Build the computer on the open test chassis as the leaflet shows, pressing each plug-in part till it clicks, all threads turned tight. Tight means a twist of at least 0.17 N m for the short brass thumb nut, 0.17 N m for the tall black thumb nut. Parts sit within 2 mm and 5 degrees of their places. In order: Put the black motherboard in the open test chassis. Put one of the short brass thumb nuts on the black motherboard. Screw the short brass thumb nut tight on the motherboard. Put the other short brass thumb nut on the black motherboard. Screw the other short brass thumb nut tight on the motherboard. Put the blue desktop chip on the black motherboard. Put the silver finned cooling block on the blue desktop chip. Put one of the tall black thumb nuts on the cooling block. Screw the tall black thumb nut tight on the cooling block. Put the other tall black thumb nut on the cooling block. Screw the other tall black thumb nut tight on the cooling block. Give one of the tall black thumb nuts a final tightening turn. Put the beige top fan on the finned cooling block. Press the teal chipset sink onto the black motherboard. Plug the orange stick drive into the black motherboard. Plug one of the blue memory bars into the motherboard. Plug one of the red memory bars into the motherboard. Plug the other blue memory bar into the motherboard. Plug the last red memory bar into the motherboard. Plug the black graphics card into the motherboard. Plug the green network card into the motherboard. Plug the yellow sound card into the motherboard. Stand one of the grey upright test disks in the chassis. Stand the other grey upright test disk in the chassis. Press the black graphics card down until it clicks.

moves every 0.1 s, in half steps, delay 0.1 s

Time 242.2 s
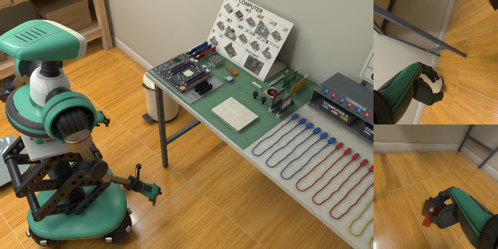C547 R446915515497594535598509484022t515529624i523566625m506566625r490543556l478542551e395794472 L369873603508592537401512493033t515477625i523429625m506429626r490460566l479461560e279775569

R519438510503500497500e505444507 L498456501e497460499
R521436511502500495500e507446506 L498460501e498460501
R525430514504500494500e500448500 L499458498e498460501
R525430514504500494500e500446500 L500456500e498460501
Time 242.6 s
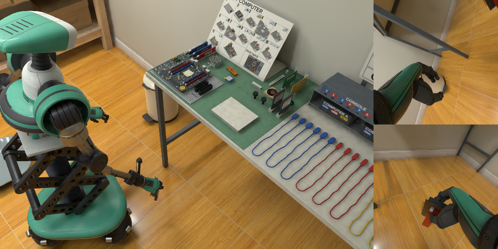C547 R450901517500593537599507484022t515529624i523566625m506566625r490543556l478542551e395783473 L368864603508592538401512493033t515477625i523429625m506429626r490460566l479461560e278766569

R525428514504500494500e497448499 L500454500e496458501
R523432515502500495500e503448503 L498458501e497460499
R523432515504500494500e500448500 L497458499e497460499
R519436512502500495500e503450503 L499460498e499462498
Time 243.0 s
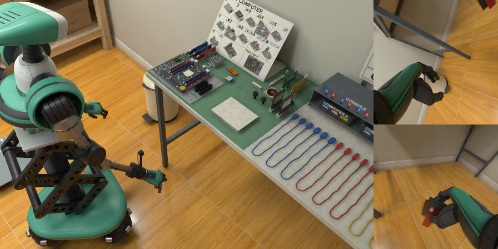C547 R455887521503592540599503485022t515529624i523566625m506566625r490543556l478542551e396773473 L368855603508592537401512493033t515477625i523429625m506429626r490460566l479461560e278758569

R519436510502500495500e502450499 L500458500e498460501
R518434513503500497500e500450500 L500458500e498460501
R517436511503500497500e503448501 L497460499e499460498
R515436511503500497500e503448501 L497458499e499460498
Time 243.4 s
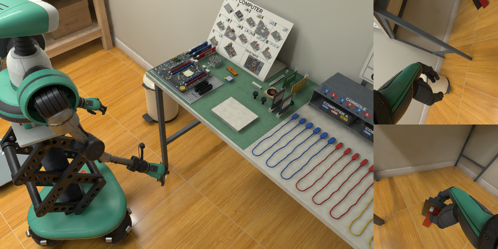C547 R459874523506591541599501485022t515529624i523566625m506566625r490543556l478542551e396762474 L368847603508592538401512493033t515477625i523429625m506429626r490460566l479461560e277750568

R516436509502500495500t502523492e503450501 L499458498e499460498
R516434509502500495500e500450500 L497456499e497458499
R514436510502500495500e500450500 L498456501e499458498
R514438508503500497500t503523492e503450501 L498458501e499460496
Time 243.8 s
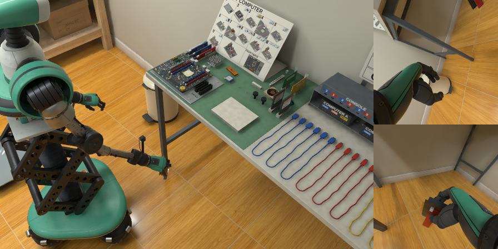C547 R462861525509590543599497485022t515529624i523566624m506566625r490543556l478542551e396752474 L368838603508592538401512493033t515477625i523429625m506429626r490460566l479461560e277741568

R511444507503500497500e510448509 L499462498498498501500e502462495
R510452505e527438526 L499466498e505464492
R506464504501500497500e530440536 L499474498e505470492
R507474502e517462523 L500484500e503482492
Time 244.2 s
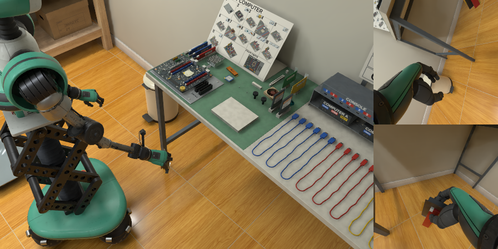C547 R464850526511589544599495485022t515529624i523566624m506566625r490543556l478542551e400740478 L367831603507593537401511492033t515477625i523429625m506429626r490460566l479461560e278734566

R503490501e505488507 L498492501e500492496
Le497498499
hold
hold
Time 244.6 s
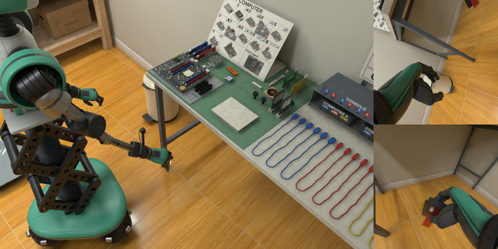C547 R464850526511589544599495485022t515529624i523566624m506566625r490543556l478542551e401738479 L367830603508593537401511492033t515477625i523429625m506429626r490460566l479461560e278733566

L500498500
hold
hold
hold
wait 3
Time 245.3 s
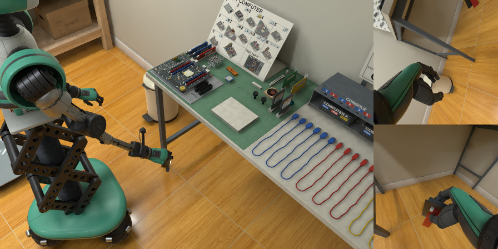C547 R465850526511589544599495485022t515529624i523566624m506566625r490543556l478542551e401738479 L367830603508593537401511492033t515477625i523429625m506429626r490460566l479461560e278733566

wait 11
R500498500t504523492
hold
hold
Rt503523492
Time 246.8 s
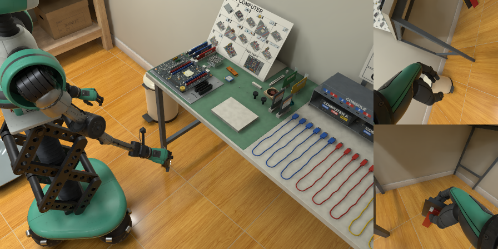C547 R465850526511589544599495485022t515529624i523566624m506566625r490543556l478542551e401738479 L367830603508593537401511492033t515477625i523429625m506429626r490460566l479461560e278733566

hold
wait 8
Rt502523492
hold
hold
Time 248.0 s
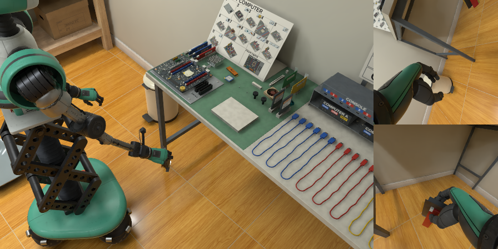C547 R465850526511589544599495485022t515529624i523566624m506566625r490543556l478542551e401738479 L367830603508593537401511492033t515477625i523429625m506429626r490460566l479461560e278733566

Rt503523492
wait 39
Rm500490496
L501496502
R500498500500498500500 L504488505499502503500
R497496499500494500500 L508476510496502501500
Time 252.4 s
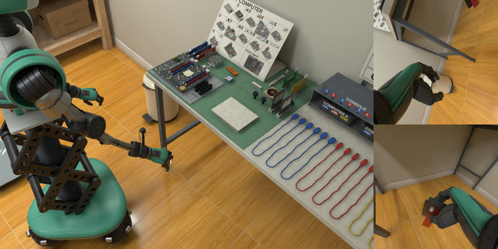C547 R464850526511589544599496485022t515529624i523566624m506566625r490543556l478542551e401738478 L368829603507593537401511492033t515477625i523429625m506429626r490460566l479461560e277732568

R496492495498490501500 L512458519494504502500
R495488493498488501500 L515444524492504501500
R496484491498484501500 L516436526493506503500
R498482488497478499500e476512458 L515436524493506503500
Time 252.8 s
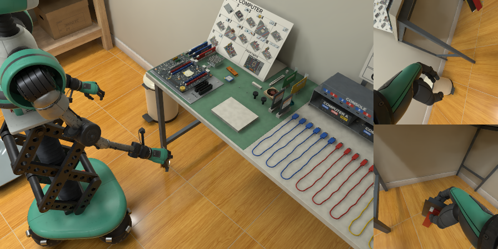C547 R463848525506590544600496493022t515529624i523566624m506566625r490543556l478542551e395741470 L370819607507594532401509495033t515477625i523429625m506429626r490460566l479461560e275725583

R498480488497476499500e486506452 L515442522493504503500
R498478490497476499500e506500442 L514448520492504501500
R495476493496474500500e528492432 L514446520492504501500
R493474492496470501500 L515440522493506503500
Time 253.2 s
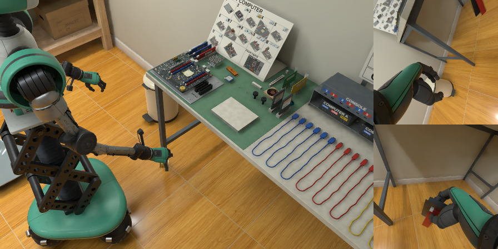C547 R462844523499591542599496511022t515529624i523566624m506566625r490543556l478542551e396741459 L373808611506596527400507498033t515477625i523429625m506429626r490460566l479461560e275716598

R489474489494466502500t504523492 L515436524493506503500
R491474486494466502500 L515432524492504501500
R488476485494466502500 L515432522490504502500
R489474487497466503500t503523492 L512432521493504503500
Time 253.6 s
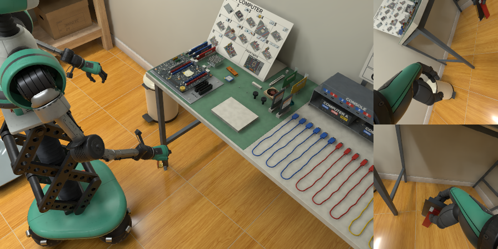C547 R458839520488593536593498537022t516529624i523566624m506566625r490543556l478542551e408735446 L376792616505598520400505501033t515477625i523429625m506429626r490460566l479461560e278702610

R491474486495466504500 L510432522493506503500
R493474488494466502500 L511430517493506503500
R492474486494466502500 L512430519492504501500
R491472486494466502500 L509430518492504501500
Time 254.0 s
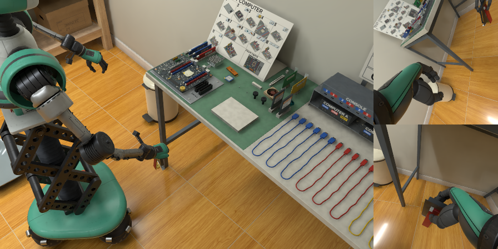C547 R456835517480593529583501556022t515529624i523566624m506566625r490543556l478542551e419726441 L378780619504599516400504504033t515477625i523429625m506429626r490460566l479461560e281687619

R491470488494464502500 L506430517494504502500
R492468490496464501500 L508430514494504502500
R493460492496466501500e538456492 L508430514494504502500
R493448494494466502500e538448488 L507430512493504503500
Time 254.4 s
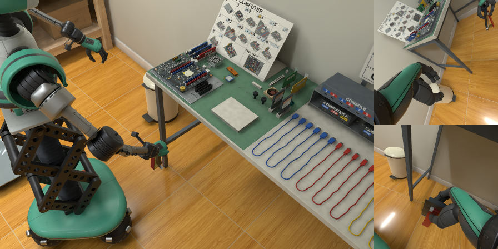C547 R454829514473594520567504574022t515529624i523566624m506566625r490543556l478542551e428717439 L379766623503599512400502507033t515477625i523429625m506429626r490460566l479461560e283672622

R496432500494466502500t502523492 L505430513493504503500
R500414504496470501500 L505430513493504503500
R504402509496474501500 L505430513494504500500
R507398512498480501500 L505430513494504500500
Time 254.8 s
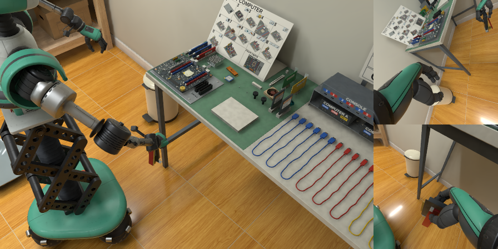C547 R453810514469595509548507588022t515529624i523566624m506566625r490543556l478542551e437702437 L380750626502600507400501510033t515477625i523429625m506429626r490460566l479461560e286656622

R508396516499486503500 L505430513494504502500
R509396518501490502500e526418495 L505430513493504503500
R510396520500490500500 L504432511493504503500
R508396522500492500500 L502434512493502503500
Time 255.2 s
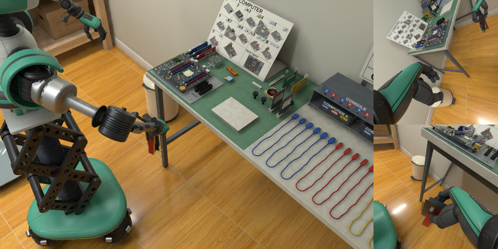C547 R455790517468594507541507591022t515529624i523566624m506566625r490543556l478542551e442685435 L381736628501600503401500513033t515477625i523429625m506429626r490460566l479461560e284651619

R507396525500494500500e499450481 L502442512494502502500
R506400528501494502500e492470473 L504458509496502501500
R505402530e491478476 L501476504
R500404534500498500500
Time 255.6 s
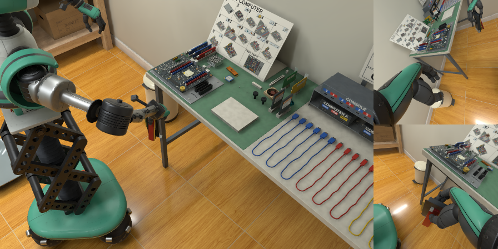C547 R455773521467594506539507592022t515529624i523566624m506566625r490543556l478542551e441677431 L382728630500600500401500514033t515477625i523429625m506429626r490460566l479461560e282650618

R498406539
R495410543t503523492
R492412546501502502500
R489416549501504502500e508464521 L500498500
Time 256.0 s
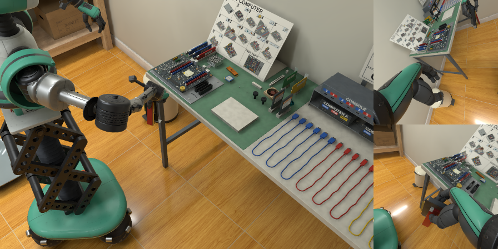C547 R454752531467594507540507592022t515529624i523566624m506566625r490543556l478542551e441671431 L381728630500600500401500514033t515477625i523429625m506429626r490460566l479461560e282650618

R486418552500506500500e511460528
R484418555500508500500e511456528
R482426554500508500500
R484422555500508500500
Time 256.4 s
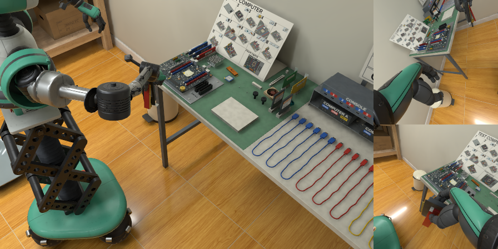C547 R451736542468594508544507589022t515529624i523566624m506566625r490543556l478542551e443662436 L382728630500600500401500514033t515477625i523429625m506429626r490460566l479461560e282650618

R485428551500506500500
R485436544500506500500
R488446537
R492456529500504500500
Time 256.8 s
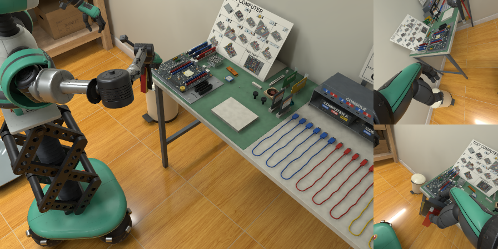C547 R449725550468594509548507588022t515529624i523566624m506566625r490543556l478542551e444657442 L381728630500600500401500514033t515477625i523429625m506429626r490460566l479461560e282650618

R494470519e500480517
R495478515
R497486508
hold
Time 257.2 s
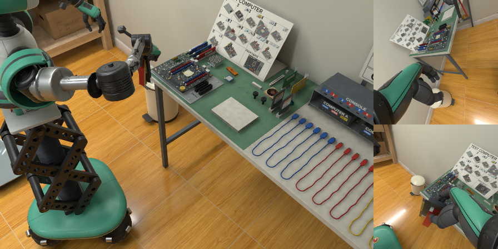C547 R448721554468594509549508587022t515529624i523566624m506566625r490543556l478542551e444654445 L382728630500600500401500514033t515477625i523429625m506429626r490460566l479461560e282650618

hold
hold
hold
R500498500 B503498499
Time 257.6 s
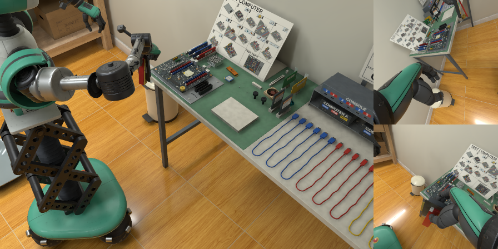C547 R448721554468594509549508587022t515529624i523566624m506566625r490543556l478542551e444654445 L382728630500600500401500514033t515477625i523429625m506429626r490460566l479461560e282650618

B507494497
B513489496
B518485494
B524481492
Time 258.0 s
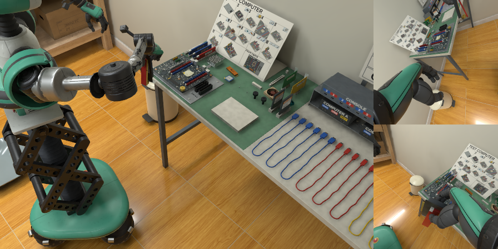C547 R456720551469594510550508586022t515529624i523566624m506566625r490543556l478542551e450654443 L391728628500600500401500515033t515477625i523429625m506429626r490460566l479461560e289650617

B528477490
B532473489
B535470488
B539468487
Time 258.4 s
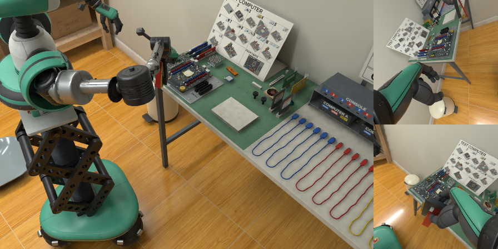C547 R472721546469594511552508585022t515529624i523566624m506566625r490543556l478542551e464654437 L409728625500600500402500518033t515477625i523429625m506429626r490460566l479461560e309650617

B541466486
B543464486
B544463485
B545462485
